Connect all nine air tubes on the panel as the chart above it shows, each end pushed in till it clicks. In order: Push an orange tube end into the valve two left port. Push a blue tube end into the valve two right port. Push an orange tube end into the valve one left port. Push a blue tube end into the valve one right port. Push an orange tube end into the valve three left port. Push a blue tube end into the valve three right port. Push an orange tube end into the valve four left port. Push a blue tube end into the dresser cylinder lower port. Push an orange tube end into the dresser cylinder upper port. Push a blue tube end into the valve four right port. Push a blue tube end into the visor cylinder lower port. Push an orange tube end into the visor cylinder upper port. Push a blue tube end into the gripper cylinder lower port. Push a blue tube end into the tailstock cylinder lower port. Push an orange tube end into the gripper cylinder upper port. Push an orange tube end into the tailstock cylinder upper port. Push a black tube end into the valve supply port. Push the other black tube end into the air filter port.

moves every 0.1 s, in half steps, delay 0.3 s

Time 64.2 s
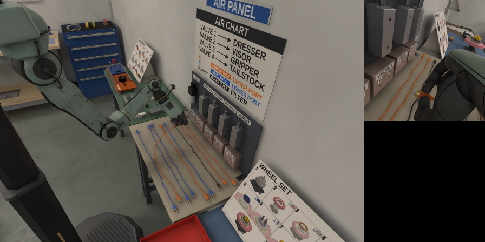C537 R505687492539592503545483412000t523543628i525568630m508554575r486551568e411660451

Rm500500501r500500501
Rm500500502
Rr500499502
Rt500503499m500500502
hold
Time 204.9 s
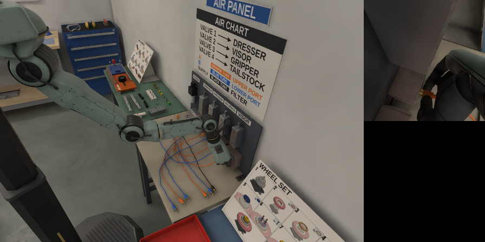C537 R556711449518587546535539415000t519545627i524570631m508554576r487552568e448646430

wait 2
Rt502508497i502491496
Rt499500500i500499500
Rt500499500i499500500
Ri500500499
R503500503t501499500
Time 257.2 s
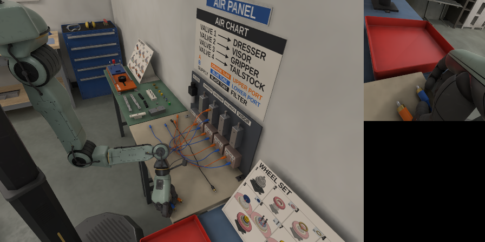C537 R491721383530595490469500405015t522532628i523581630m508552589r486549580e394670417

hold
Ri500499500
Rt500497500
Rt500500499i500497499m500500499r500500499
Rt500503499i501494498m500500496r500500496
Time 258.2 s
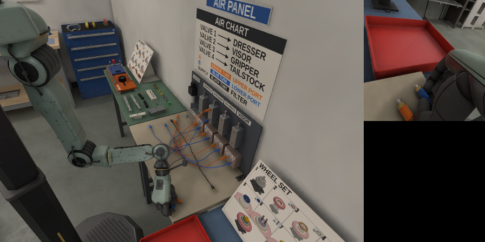C537 R491721383530595491469500405004t523538627i525570628m508552586r486549576e393670417

R500502500t500501501i500499501m500501499
Rm500501501r500501500
Rm500500502r500500502
Rm500500503
Rm500500503r500499503
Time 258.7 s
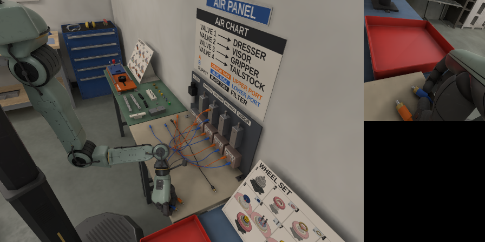C537 R491721383530595490469500405003t523539627i525570630m508552581r486550572e393670417

Rm500500503
Rt500503499i500497499m500500501
Rt500506499i501494498m500500497r500501498
Rt500506498i501494497r500500497
Rt500507498i501494497m500500496r500501497
Ri501494497m500500496r500501497
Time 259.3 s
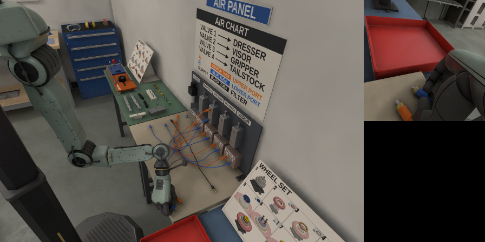C537 R491721383530595490469500405001t523540627i525569630m508553585r486549576e393670417

Rr500501497
Rm500500497r500501497
hold
Rm500501498r500501498
R502496499
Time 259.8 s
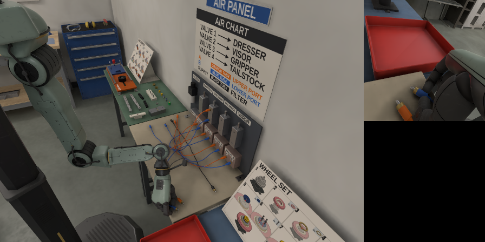C537 R491721383530595490469500405000t522541627i525568630m508553579r486551570e394670417

R504490501
R507478504t501505498i501495498m500501499r500500499
R511468509t501502499i500497499
R516460512500496500500m500500501r500500501
R519454513501490502500t501502500i500497499r500499502
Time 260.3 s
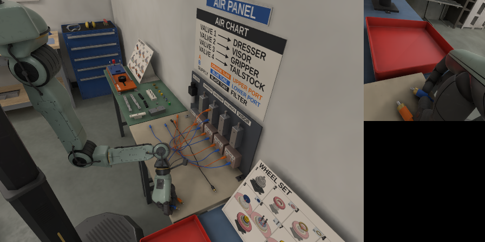C537 R492719383530595490469500405000t522542628i525568630m508554576r486552568e394669417

R522446518501486502500m500499502
R528436525500480500500
R535430531500476500500
R536432537501474502500t501504498i501496498
R538436543501474502500r500500501
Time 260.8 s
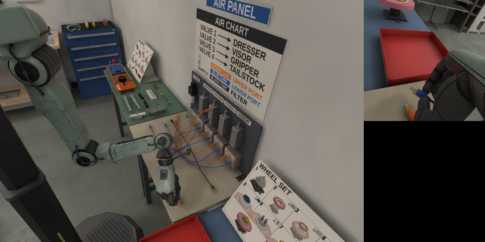C537 R497707387530595493477500403001t522541628i524568631m508554578r486551569e398669417

R542442548500476500500t501505498
R543450552500476500500t501504499
R545454551500476500500
R548460554500476500500m500500501
R549468558502474499500
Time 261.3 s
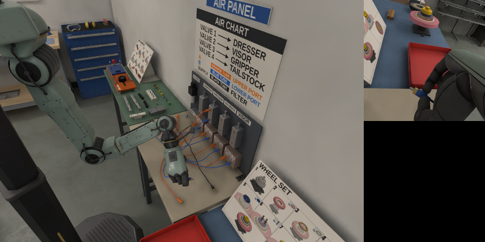C537 R508688401529596501503500400000t522541628i525568631m508553578r486551570e408667420

R555472565502472501500
R560478566501472502500t501504498m500500499r500500499
R566486566500474500500
R568492565502476499500t501505498i501495498
R568498559502480499500m500500499r500501499
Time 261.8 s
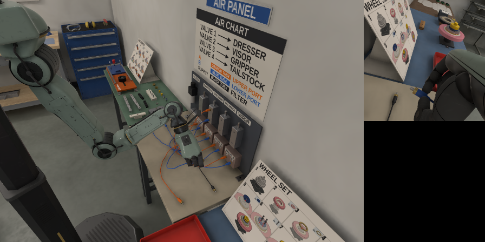C537 R523679418527596508528500404000t522541628i525568631m508553579r486551570e420663425

R566504551499486498500t501506497i501494497m500501498
R559508543501492498500t501507497r500501499
R550508533i501493496r500500499
R535506521
R522506510t502507497
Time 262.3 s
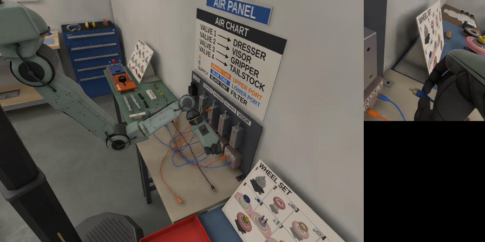C537 R540679432525596512543500410000t522542628i525568631m508554576r486552568e431657430

R509504503t502506498i501494497
Rt501504499i500496499
Rt501503499i500497499m500499501r500500501
R499500498m500499502r500499501
Rr500499502
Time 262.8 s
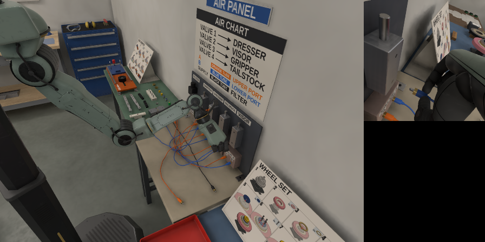C537 R547680437526596513543500410000t522542628i525568631m508554576r486552568e437653432

hold
R503500503t502506498i501494497m500500501
R511500507t502508497i502492496
R518500511m500500499r500501499
R522500512498498501500t502508497i502491496m500501498r500501498
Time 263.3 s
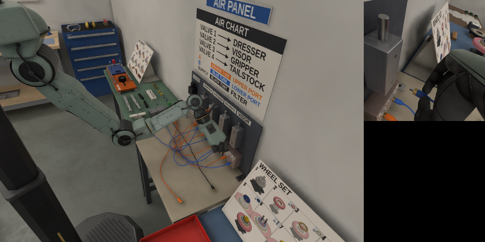C537 R547680436526596513543500410000t522542628i524568631m508553578r486551570e437653432

R521500513
R517498509i501492495
R512500507
R509498503
R507498504
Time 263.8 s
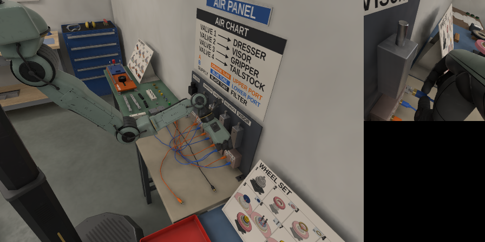C537 R552680439525596512544500410000t522542628i526567631m508554576r486552568e441650434

R507500504
R507500504
R507500504
R506500506t502509496i501491495m500500499
R508498506t502511495i501489494
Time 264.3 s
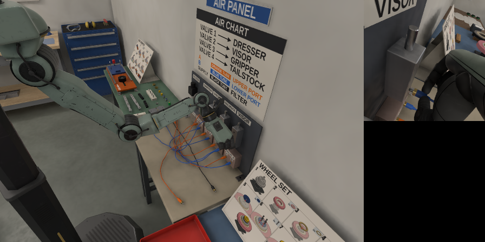C537 R555680441525596512544500410000t522542628i525567631m508554576r486552568e443648435

R511498507t503513494i502488493
R515500508t504514493i503487492
R517500509t504516492i503485491
R520498511t504517492i502483490
R519498515i501482489
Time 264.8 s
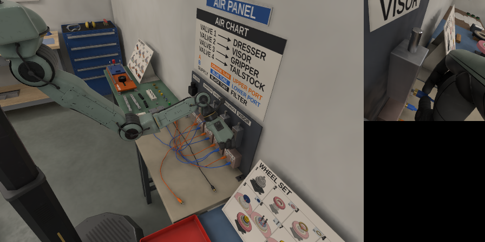C537 R556680441525596512544500410000t521543628i525567631m508554575r486552568e445647435

Rt505516492i502483490
R511500509500498500500
R501500504
R499500504
hold
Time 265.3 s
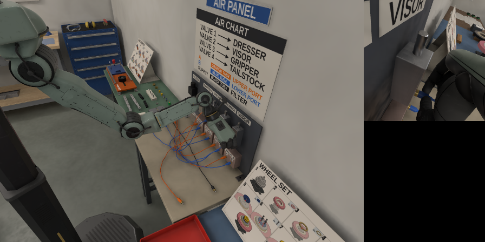C537 R558680442525596512543500410000t519544628i524567631m508554575r486552568e446646436

R501500504
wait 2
Rt502508496i502491495
Rt500501500i500499500
Rt500499500i500501500
hold
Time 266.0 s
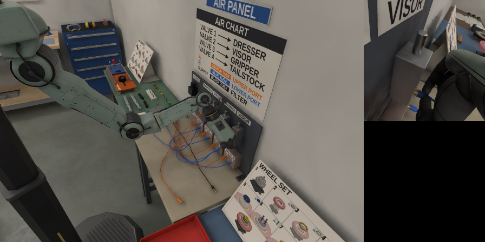C537 R557680442526596512544500410000t520543628i524567631m508554575r486552568e446646436

Rt500499499i500500499
Rt501499500i500500499
R500500500t501495500i500504499m500500501r500500501
Rt501492501i499509499m500499506r500498505
Rt501494501m500499507r501497508
Rt501498500i499504500m500500507r500498508
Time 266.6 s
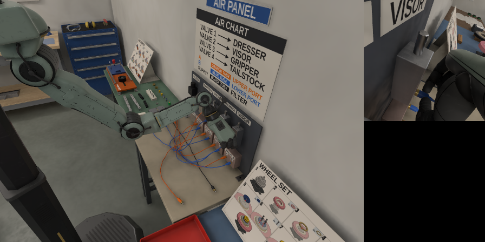C537 R558680442526596512544500410002t520541628i524570631m508554575r486552568e446646436

R498498499t501501500m500500507r500499506
R495494497i500499500m500499506
R490490495m500499504r500500502
R485486492m500500502
R478486488
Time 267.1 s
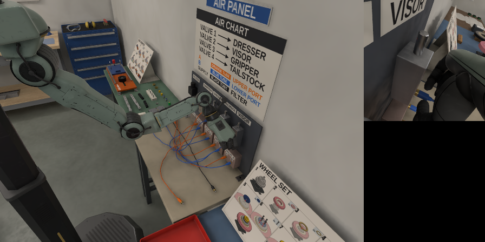C537 R558680442525596512544500410012t522535628i523578630m508553585r486549577e446646436

R468488485500502500500
R460492477500506500500
R450496471500512500500
R442500467502518499500
R435504463501524498500
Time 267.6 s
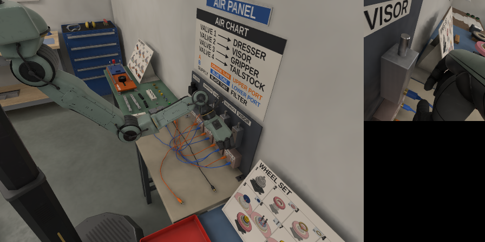C537 R552677439526596512544500410010t522536629i523577630m508553589r486549579e442650434

R429508459499526498500
R428514457499528498500
R430520454502528499500
R429524452502528499500
R432528454500528500500
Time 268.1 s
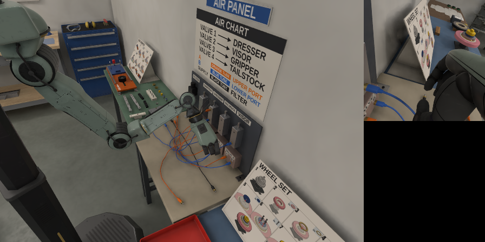C537 R534677428530595508524500403010t522536629i523577630m508553589r486549579e428659430

R434534453500530500500
R436536455501530502500
R439540456499528502500
R442544455499528502500
R442550453499530502500
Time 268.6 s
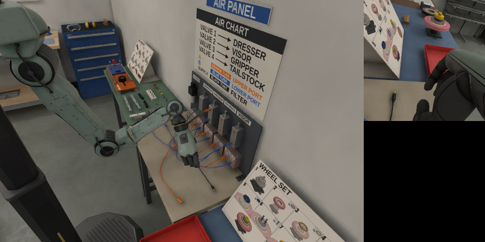C537 R515685415533594501497502400010t522536629i523577630m508553589r486549579e415665425

R444554454497530505500
R451556456497528503500
R463556461499524502500
R472552469501520502500
R480542477500514500500
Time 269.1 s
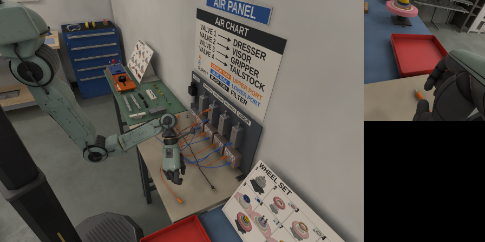C537 R499698402530595491470500404010t522536629i523577630m508553589r486549579e405668421

R487530485498508501500
R493516492
R497506497500502500500
hold
hold
